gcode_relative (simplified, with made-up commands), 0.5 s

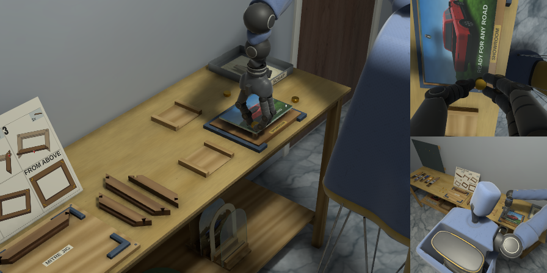R 565 -96 70, 0 -1 -100, -100 -5 0, 13, tips 0 -18 176, 15 18 178, -15 19 177. Base. Camera -494 1402 1253, 53 -63 -56, -76 -65 0

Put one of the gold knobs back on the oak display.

G91 G1 X-1.9 Y-3.3 Z-0.1 A0.4 B0.0 C-51.3 S0.0
